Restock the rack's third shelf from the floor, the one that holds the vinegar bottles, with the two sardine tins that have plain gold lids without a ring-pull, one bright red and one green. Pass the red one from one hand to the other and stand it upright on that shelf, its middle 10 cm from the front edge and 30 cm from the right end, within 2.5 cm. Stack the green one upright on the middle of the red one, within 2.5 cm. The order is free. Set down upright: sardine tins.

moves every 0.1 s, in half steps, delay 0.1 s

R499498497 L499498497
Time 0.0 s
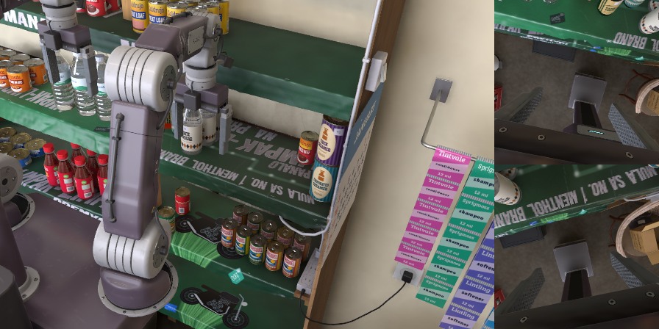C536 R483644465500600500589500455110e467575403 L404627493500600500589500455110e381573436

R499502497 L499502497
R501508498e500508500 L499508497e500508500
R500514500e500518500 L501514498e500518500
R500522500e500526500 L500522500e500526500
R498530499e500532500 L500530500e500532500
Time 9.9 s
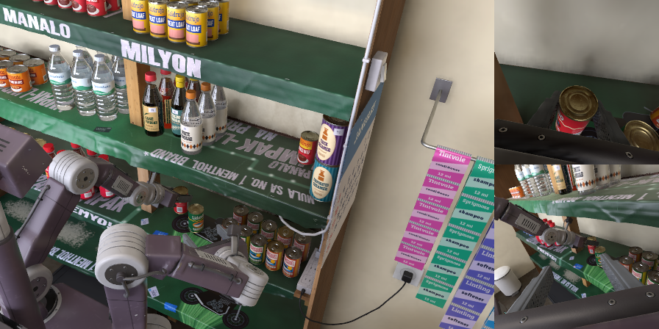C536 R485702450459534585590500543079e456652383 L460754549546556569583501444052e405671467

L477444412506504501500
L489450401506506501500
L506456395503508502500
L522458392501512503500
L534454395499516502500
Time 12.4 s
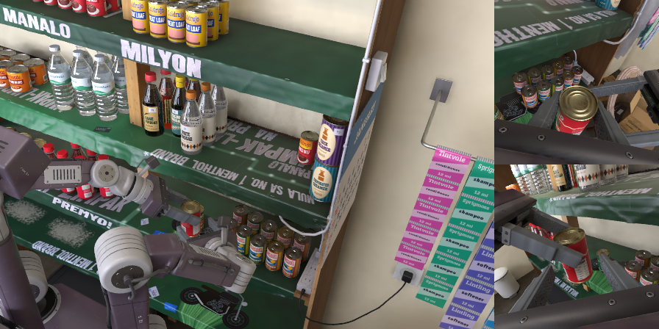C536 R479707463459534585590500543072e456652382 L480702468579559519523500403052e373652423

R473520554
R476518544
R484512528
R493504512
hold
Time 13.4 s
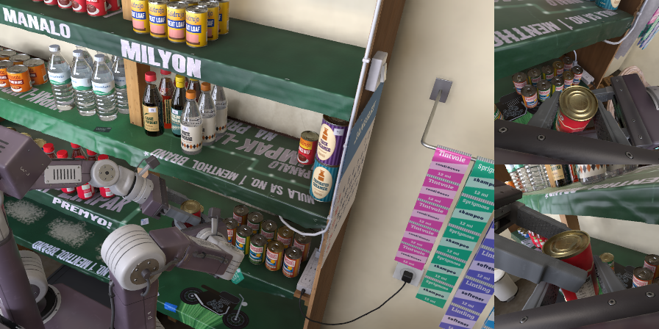C536 R473711474459534585590500543052e460652384 L481702468579559519523500403052e373652423

R500498500500500500490
R499498502500500500490
hold
hold
R500500500
hold
hold
L498498499500500500524
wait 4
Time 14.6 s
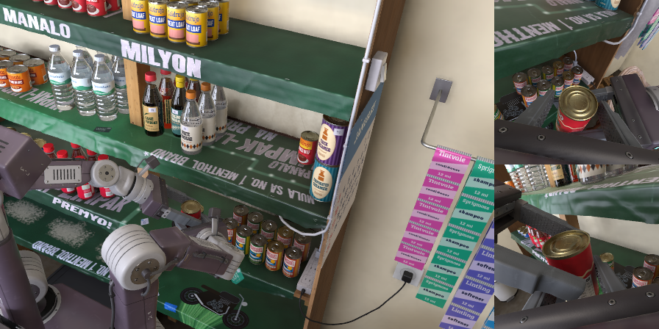C536 R474711474459534585590500543053e461652384 L481702468579558519523500403076e373652423

R498498499
L496490500497500501500
L485470498494498499500
L476452498491496499500
L467442497486496501500
L454446508483492506500
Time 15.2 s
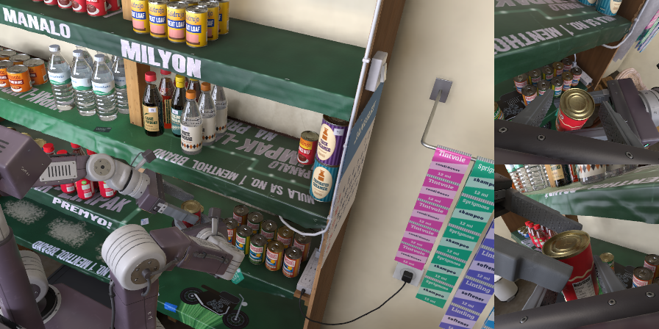C536 R473711474459534585590500544053e461652384 L478697468579559518524496403076e371653422

L436460525480486514500
L425490542482480519503
L422526554483476520500
R503486499 L432556560489472519500
R508466498500502500500 L448580557494470515500
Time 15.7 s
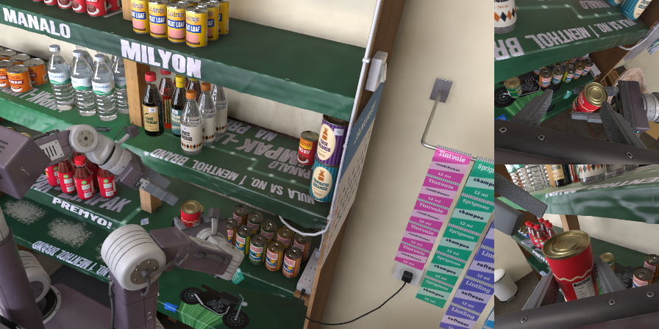C536 R473711474459534585590500544053e461652384 L462691475569570518538485409079e370653419

R513440494 L473590554503472506500
R518416492502502501500 L501592554511474497500
R524400495502504501500 L524586558517476491500
R526394504502506501500 L538576562523476488500
R532400521503510502500 L536572565526476487500
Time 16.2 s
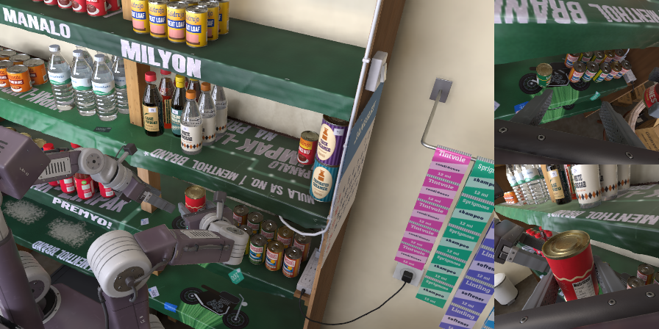C536 R477695472461534585591500542053e455653380 L458712490561571535559488420079e373652421

R543412546503516502500 L528574567526476487500
R552434570502520501500 L518578573525474489500
R556458586503522499500 L516578576524474491500
R560480595503524499500 L514576575521476492500
R562496596503524499500 L520568569519478491500
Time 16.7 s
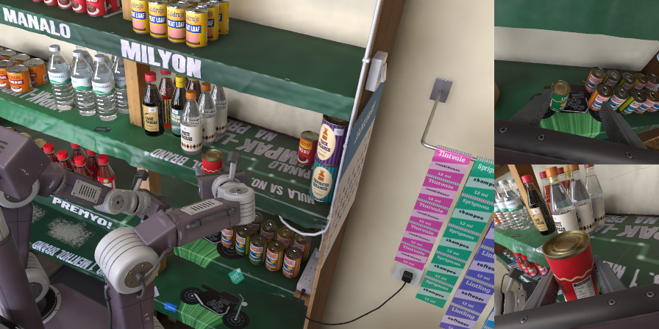C536 R489675485473534590596500529053e460652383 L465732508557554562575497434079e389653435

R557508589503522499500 L518556557516482493500
R547516574501520498500 L512542542513486494500
R533524554500516500500 L505526526509490496500
R520532533498512499500
R510528515 L497502501
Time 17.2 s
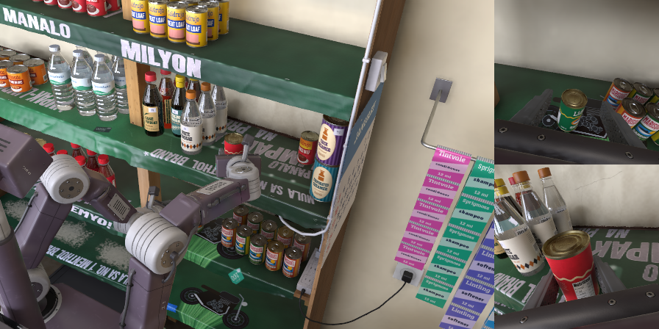C536 R503677507489533594599500512053e469653394 L469745522550543575583500445079e407663449

R502514504
hold
hold
hold
R497498498500502500500
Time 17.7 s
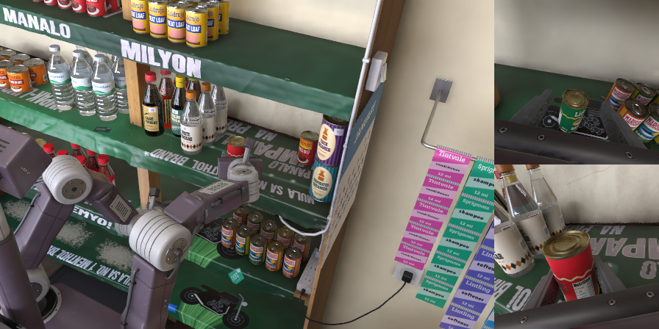C536 R504681509492534594600500509053e470654396 L469746522550542576584500445079e408663449

hold
R498502496500500500500
R499506497500500500525
R498506499500500500500
hold
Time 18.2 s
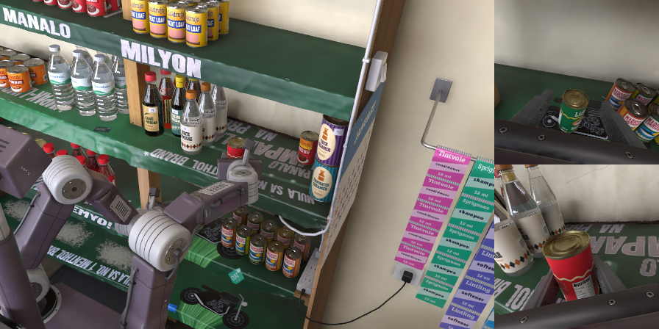C536 R504682509492534594600500508053e470654395 L469746522550542576584500445079e408663449

R498500499
R499498495 L500500500
R500496479 L507514511
R501494459 L516530523
R504492438 L522546534
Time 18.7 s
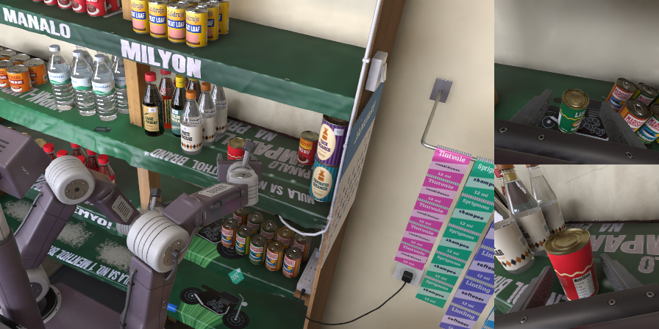C536 R505682507492534594600500508078e470653395 L470748524550542576584500445079e409664450

R505490424500500500503 L524552535
R506488422 L520552530
R505490429 L513546521
R502492441 L508538514
R500494456 L506530510
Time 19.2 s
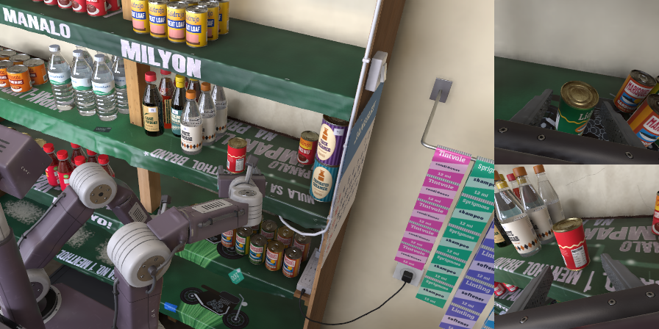C536 R506680488493533594600500508081e462652385 L476761532550542576584500445079e418675460

R500496477 L503516506
R498498492
hold
L497498498500500500460
L497498498500500500460
L498498499500500500460
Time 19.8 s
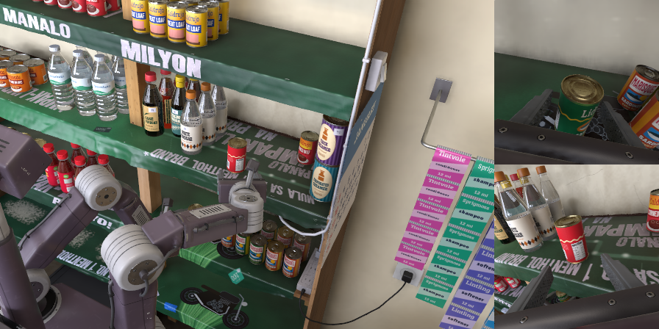C536 R506679484492534594600500508081e460652383 L477764533550542576584500445079e420678462

L500498500500500500460
L500498500500500500460
L498498499500500500490
L498498499501500498490
L498498499501500498490
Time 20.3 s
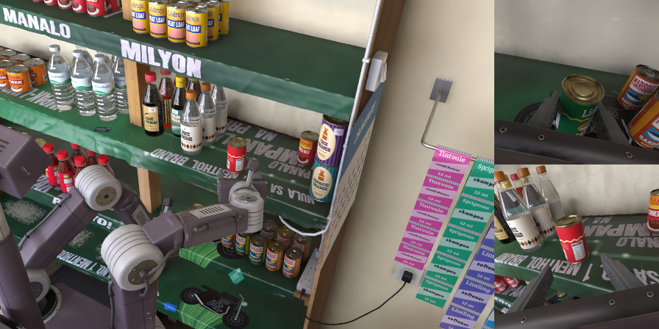C536 R506679484492534594600500508081e460652383 L477764533550542576584500445052e420678462

L498498499500500500500
hold
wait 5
R497496498
hold
hold
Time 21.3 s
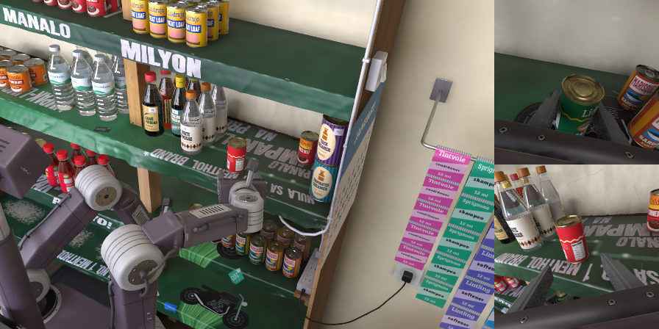C536 R506679484492534594600500508081e460652383 L477764533550542576584500445052e420679462

R497498498
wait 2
R514496488 L498482483500504500500
R530494476500504500500 L501466466500508500500
R538494471 L503448448498514499500
R532496473503504499500 L502436437498516499500
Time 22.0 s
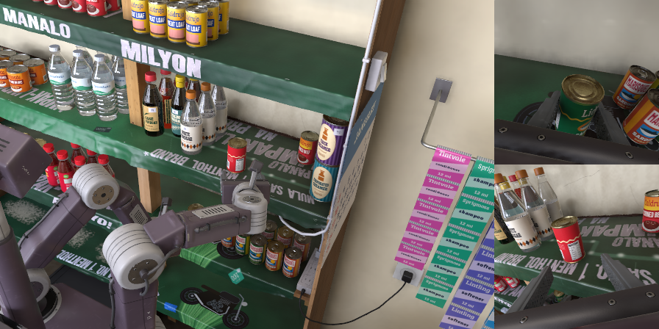C536 R509679482493534594600500507081e460652384 L477761530552543574582500443052e419675460

R519498483 L502430425497520501500
L502426418497522501500
L500426412498522499500
L500428412498522499500
L500428412498522499500
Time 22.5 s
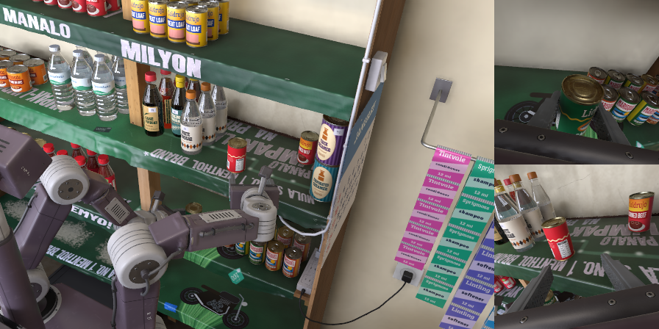C536 R514678479495533594600500506081e462652384 L477744510563544563571499430052e405661446

L500426412498522499500
L500424412498522499500
L503422416498522499500
L506418422497522498500
L507412428497520498500
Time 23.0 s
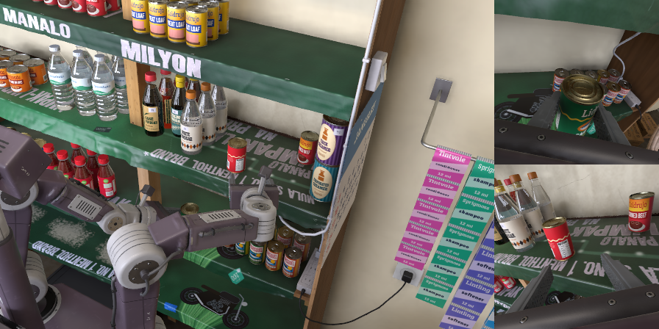C536 R514678479495533594600500506081e462652384 L477725488574545550557497418052e385653430

L510404439498518499500
L514398448498518499500
L518394462498514499500
L521390475498510499500
L523390493499506497500
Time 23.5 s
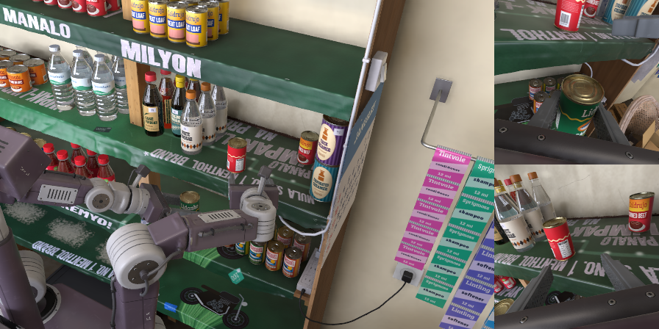C536 R514678478495533594600500506081e462652384 L480701473581545537543495410052e369653422

L525390505502504497500
L528394519
L528398531504498498500
L531402542504496498500
L536404549505494496500
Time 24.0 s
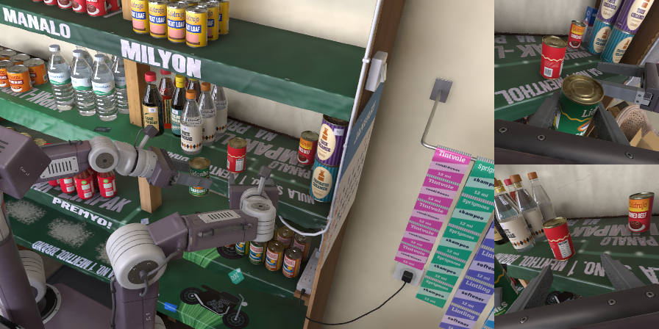C536 R514678478495533594600500505081e462652384 L487673476582545535541496409052e374652425

L541412557506494494500
L545420566507492495500
L549432570506492494500
L554448571506490494500
L549476566505492496500
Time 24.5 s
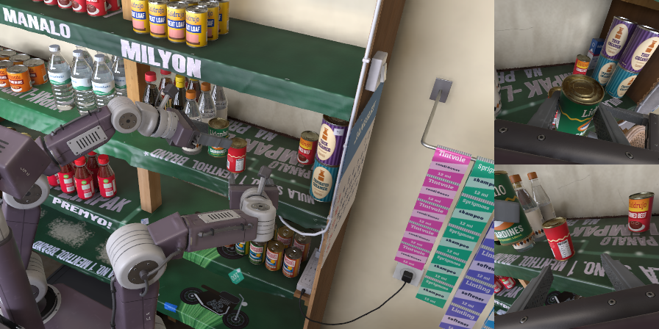C536 R514678478495533594600500505081e462652384 L498653491581543541546498411052e395655436

L544500556504494498500
L531514542503494499500
L519520527502496501500
L507510511499498502500
hold
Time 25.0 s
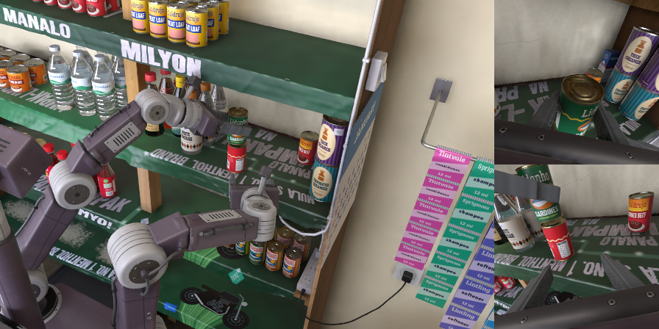C536 R514679479495533594600500505081e462652384 L509654504578542546551500414052e412664447

L497498498
hold
L497496498501500498500
L497496498
hold
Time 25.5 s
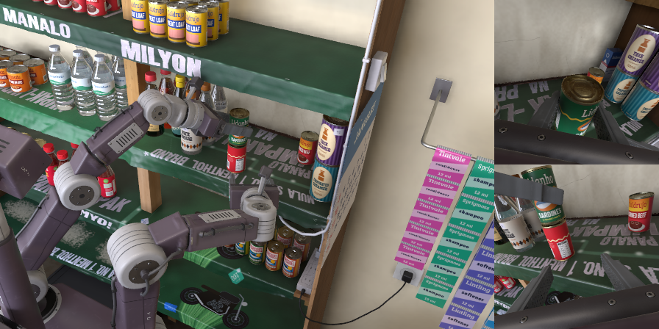C536 R514678479495533594600500506081e462652384 L509655505578542546551500414052e413665448

hold
L497504498
L497508498500500500526
L497504498
hold
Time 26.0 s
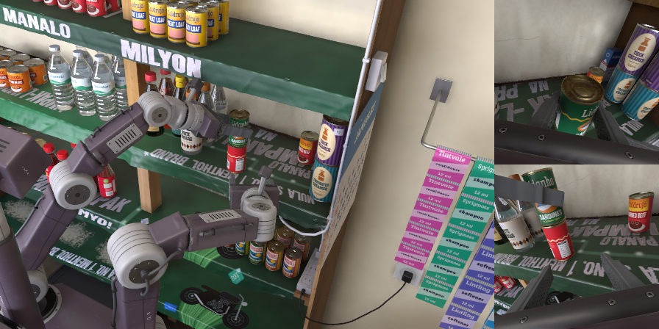C536 R514679479495533594600500506081e462652384 L509656504578542546551500414052e411664446

hold
L494500499
L478496490
L459492476
L433490461
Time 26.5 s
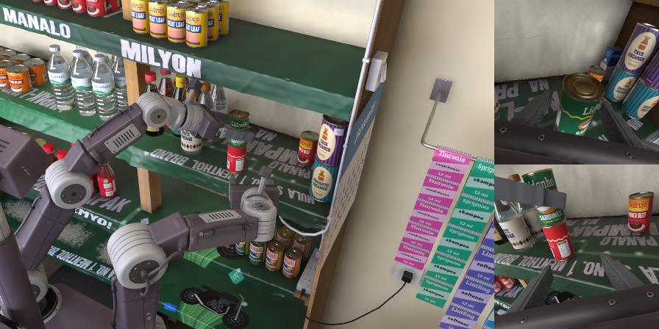C536 R514679479495533594600500506081e462652384 L508656504578542546551500414078e409662445

L412492448500500500503
L405494444
L412496448
L431496460
L452494472
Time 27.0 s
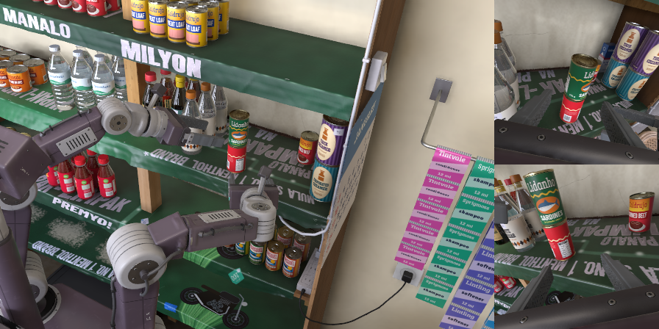C536 R514678478495533594600500506081e462652384 L488654492578541547551500414081e385653430

L476496486
L491500495
hold
hold
hold
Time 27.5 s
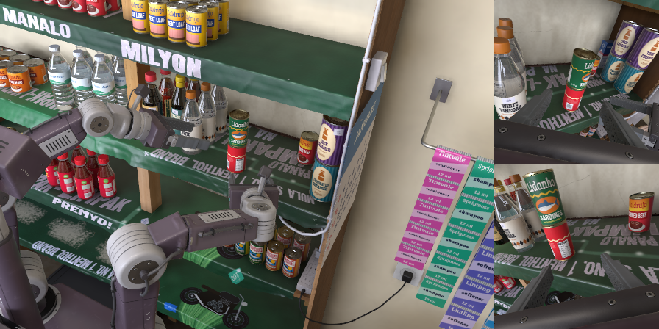C536 R514678479495533594600500506081e462652384 L481653488578542547551500414081e378652427

hold
hold
L499500502
hold
hold
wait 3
